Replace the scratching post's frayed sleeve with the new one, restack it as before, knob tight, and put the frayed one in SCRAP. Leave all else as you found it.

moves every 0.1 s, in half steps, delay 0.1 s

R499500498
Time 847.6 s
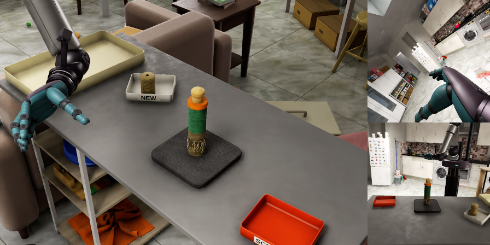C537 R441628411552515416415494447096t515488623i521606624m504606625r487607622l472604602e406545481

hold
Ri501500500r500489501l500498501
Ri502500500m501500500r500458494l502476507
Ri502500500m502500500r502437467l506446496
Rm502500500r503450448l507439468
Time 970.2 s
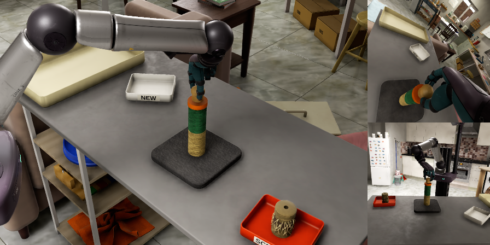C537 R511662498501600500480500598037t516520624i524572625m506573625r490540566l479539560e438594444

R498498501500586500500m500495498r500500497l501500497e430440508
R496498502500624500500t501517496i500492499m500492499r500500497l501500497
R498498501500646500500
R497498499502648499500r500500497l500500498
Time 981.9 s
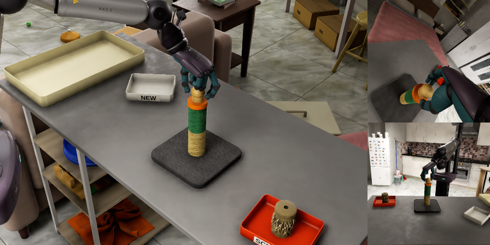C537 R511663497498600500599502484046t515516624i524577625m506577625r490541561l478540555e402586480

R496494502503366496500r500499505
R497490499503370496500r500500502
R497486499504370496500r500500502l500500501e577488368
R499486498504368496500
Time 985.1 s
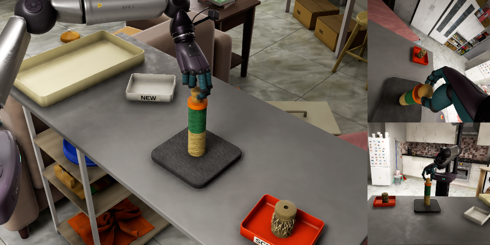C537 R511662498500600500542500409031t516523624i524570625m506570625r490542556l478542551e411608498

hold
hold
R498498496500492500500t501509498i499496499m500496499
R498498496500478500500t499500500i500499500m500499500
R499498498502440499500t500498500i500502500m500502500
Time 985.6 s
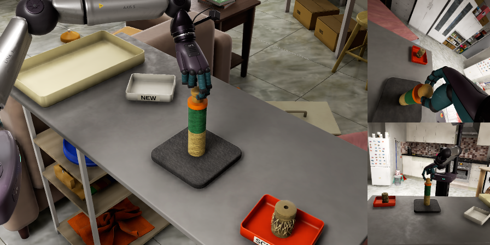C537 R511662498500600500541500409031t516523624i523570625m506570625r490542556l478542551e412609498

R499498498502400499500t500496500i500504500m500504500
R497498499502368499500t500495500i500507500m500507500r500499502l500499501
R496500497500352500500t499495500i500505500r500497503l501497503
R495500498500350500500t499497500r500499506l500499503
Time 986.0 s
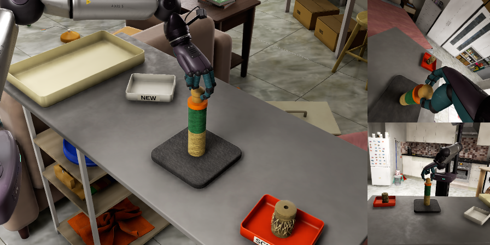C537 R512662498499600501574501432040t516519624i523574625m506574625r490542556l478542551e404599494

R496500500501354497500t499499500r500499504l501499505
R496498502501360497500r500500503
R496494502503366496500r500500502l501499504e556444343
R497490499503370496500r500500502
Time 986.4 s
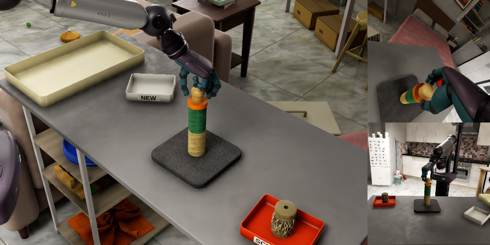C537 R511664498497600499599503511046t515516624i524577625m506577625r490540562l479540557e406580467

R499488498504370496500r500500502
R499488498504368496500r500500502l500500501
R499488498505362497500r500500502
R499490498506354499500
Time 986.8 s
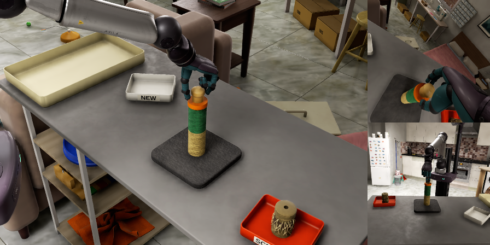C537 R511663498498600498576503565046t515516624i524577625m506577625r490540565l479539559e415579452

R501492497506348499500e624576452
R500492496507346501500t500504500i500497500m500497500e629596476
R501494493507380501500t500512500i500489500m500488500
R499496494505428502500i500489500
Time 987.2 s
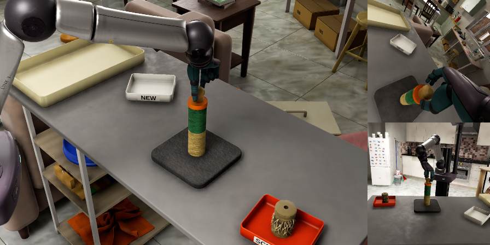C537 R511663498500600498510502600045t515517624i524576625m506577625r490540566l479539559e431588443

R497498495503472501500t500503499i500501500m500501500
R496498497501498502500t500507498i500502500m500503499r500501498l500500498
R497500499501540502500t500514496i499498498m500498497r500500497
R499498498500586500500t501516496i499495498l501500497
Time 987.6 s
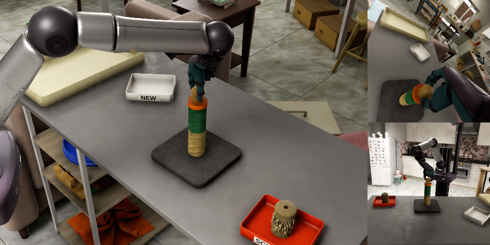C537 R511662498500600500480500598035t516521624i524572625m506572625r490540565l479539559e438594443

R498498501500624500500t501518495i499492498m500492498r500500497
R498498501500646500500t501517496r500500497l501501498
R498498501502648499500r500500497l500500498
R499498498501644497500t502518496r500500497l500500498
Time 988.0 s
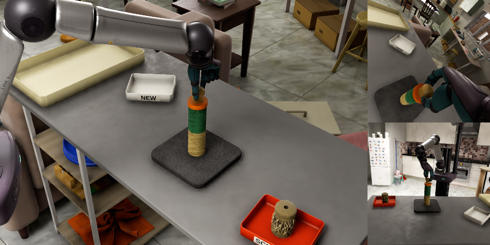C537 R511663498499600499530501595031t515523624i523570624m507570624r490540562l479540556e427584444

R499498498501636497500t503518496l500500498
R499498498501630497500r500501497l500501498e409492617
R499498498501626497500
R499498498501628497500
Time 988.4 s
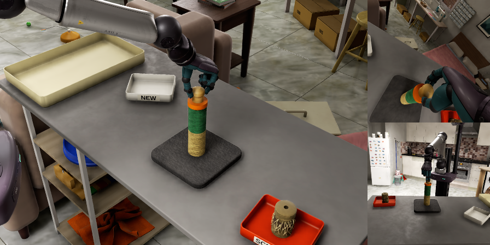C537 R511663498498600499586502551031t514524624i523570625m507571624r491540558l479540553e412578455

R499498498498634496500t504517496i499493499r499501499l500501498
R499496498498644496500
R499496498496652496500
R499496498496656496500t502517496r500501499
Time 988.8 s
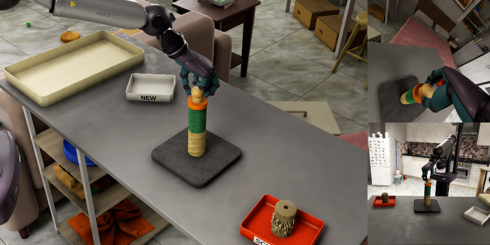C537 R511663498498600501599503486031t516524624i524570625m507570624r490542557l478541551e402585478

R499496498496660496500
R498498496496636497500
R496498497496592497500
hold
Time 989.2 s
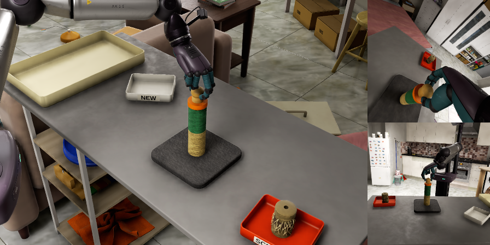C537 R511663498499600501559501419031t515524624i523570625m507570624r490542556l478541551e407603496

hold
hold
R498498496
hold
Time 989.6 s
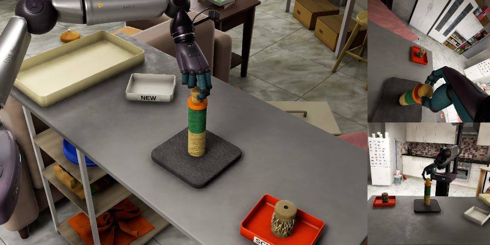C537 R511663498500600500541500409031t516524624i524570625m507570624r490542556l478541551e412608498

R498498496500496500500t501509498i500496499m500496499
R498498496500490500500t501500500i500500501m500499500
R498498496500462500500t500498500i500502500m500502500
R499498498500420500500t500496500i500504500m500504500e441440480
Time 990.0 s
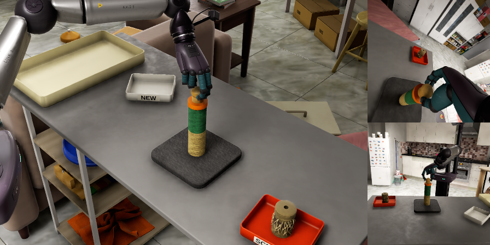C537 R511663498500600500543500410034t516522624i524571626m507571625r490542556l478541551e411608497

R499498498500382500500t499495500i500506499m500507500r500499502l500499501
R496498497502358499500t499495500i500505500m500505500r500497503l500498505
R496500497502350499500t499497500r500499506
R496500500502352499500r500499504
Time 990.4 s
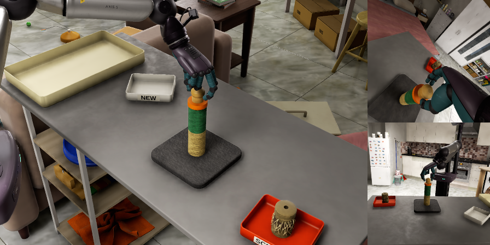C537 R512663497499600500585501448045t516517624i524577625m507577625r490540559l478540554e403597492

R496500500501356497500m500500501r500500503
R496496502503364496500r500500502l501500502
R496492500502368495500r500500502
R497488499503370496500r500500502
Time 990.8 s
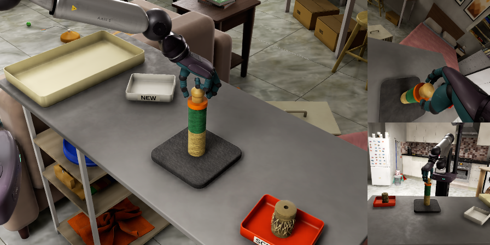C537 R511664498497600499598503520046t515516624i524577625m507577625r490540563l479539557e405581469

R499486498504370496500r500500502l500500502e581500379
R500488500505366497500r500500502
R500488500505358497500l500500502
R500492500506350499500
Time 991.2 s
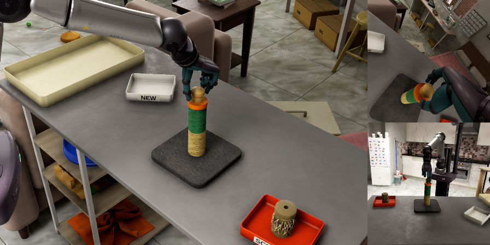C537 R511663498499600498564503577046t515516624i524577625m507577626r490540565l478539559e416579450

R501492497506344499500
R501494493507360501500t500509500i500491500m500490500
R500496491505404502500t500512500i500488500m500488500
R498496492505452502500t500502500i500498500m500498499
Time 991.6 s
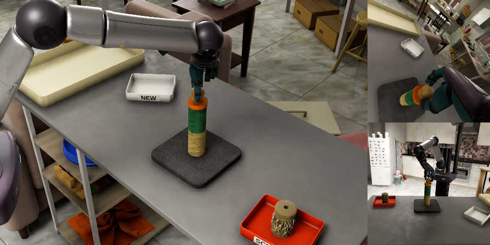C537 R511663498501600499492501600038t516519624i524572625m507572626r490540566l479539560e434590443

R498496496503486501500t500504499m499503499l500500499
R498498496501518502500t500510498i499500499m499499498r500500497l501500497
R497498499500562500500t500516496i499495498m499494498
R498498501500606500500r500500497l501501497
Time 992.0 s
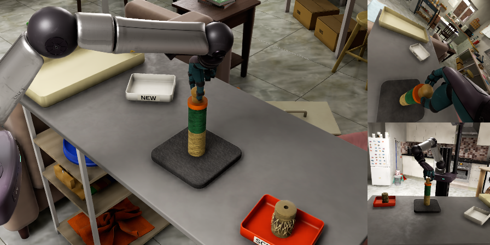C537 R511663497500600500484500599033t516523624i523571625m506571624r490540564l479539558e438594442

R496498502500636500500t501517496i499492499m500491498r500500497l501500498
R498498501500648500500l500500498e380426546
R499498498502646499500m500492498r500500497l500500498
R499500498501640497500t503518496r500500497l500500498
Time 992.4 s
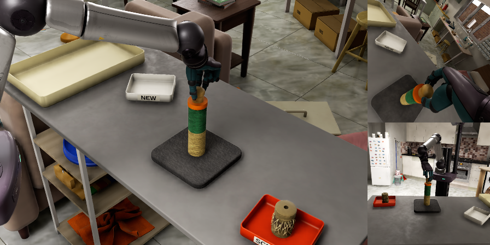C537 R511663498499600499548501587031t514523624i523569625m506570625r490540561l479540555e425583444

R498500496501632497500t504518496l500501498
R499500498501628497500r500501498l500501498
R499500498499626498500
R499500498499632498500e429550663
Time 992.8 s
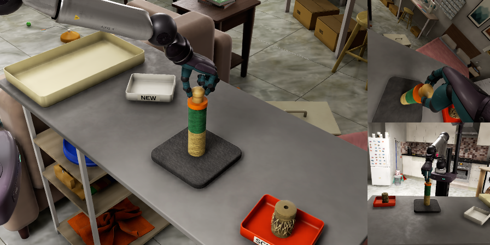C537 R511663498498600500593502536031t515524624i523570625m506570625r491540558l479541552e410579457

R499498498498638496500r499501499l500501499
R499496498497648495500
R499496498496654496500
R499496498496658496500r500501499
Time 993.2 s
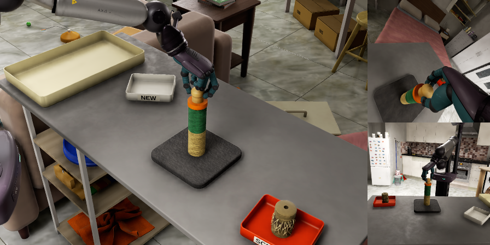C537 R511663498498600501594502466031t516523624i523570625m506570624r490541557l478542551e402587481

R499496498496652497500
R496498497496614497500
hold
R496498497497532499500
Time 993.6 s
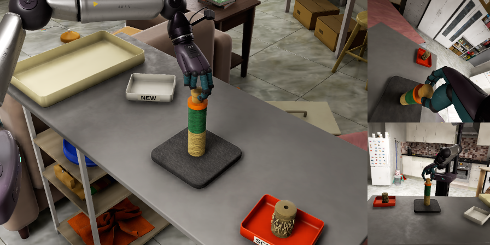C537 R511663498500600501548501412031t515523624i523570625m506570625r490542556l478542551e409605496

hold
hold
hold
hold
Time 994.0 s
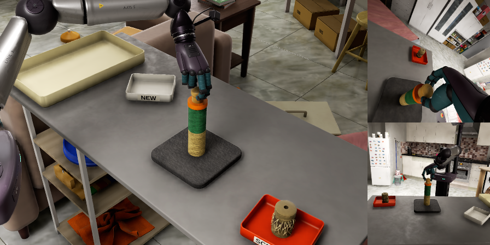C537 R511663498500600500540500409031t516524624i523570625m506570625r490542556l478542551e412609497

R498498496500492500500t502513497i499494498m500494498r500501500
R498498496500478500500t501504499i500498499m500498499
R498498496500442500500t500499500i500501500m500501500r500499500
R499498498500404500500t499497500i500503500m500503500r500499500
R497498499500374500500t499496500i500505500m500506500
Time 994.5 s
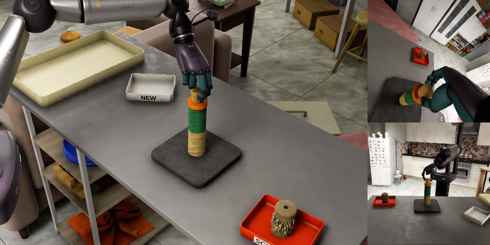C537 R511663498500600500549500413033t517522624i523571625m506570625r490542556l478542551e410606497

R496500497500358500500t499495500i500506500m500507500r500500503l501498502
R495500498502354499500t499496500m500504500r500499504l501497503
R496500500502354499500r500499507l500498505
R496498500503360496500
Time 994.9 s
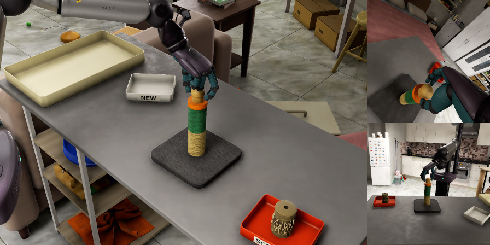C537 R511663497498600500593502463045t516517624i523577625m506577625r490541559l479540553e402590485

R497494499502366495500m501500500r500500504l500500503
R497490499502370495500e565464352
R497488499503374496500r500500502l501500502
R499488498504372496500
